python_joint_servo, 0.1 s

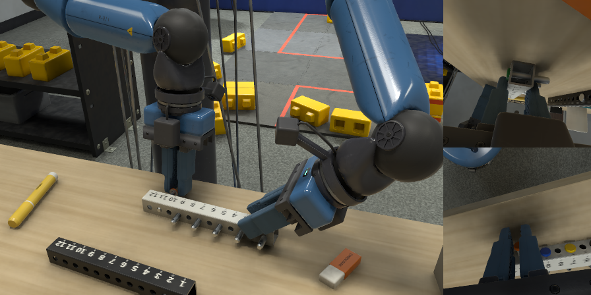R joints -33 -15 105 -10 -87 75, 326 -103 19, 13 -12 -98, 67 74 0, 13. L joints -14 34 28 41 -90 52, 456 -27 30, -49 -56 -67, 75 -66 0, 25. Torso joints 773. Camera 895 -204 427, -82 25 -52, 31 95 -3
right.servo_j([-0.574, -0.266, 1.829, -0.177, -1.520, 1.314])
right.gripper.move(0.013)
left.servo_j([-0.238, 0.599, 0.491, 0.722, -1.569, 0.904])
left.gripper.move(0.025)
torso.move(0.773)

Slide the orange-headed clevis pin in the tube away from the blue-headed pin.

right.servo_j([-0.646, -0.277, 1.838, -0.175, -1.531, 1.386])
right.gripper.move(0.000)
left.gripper.move(0.000)
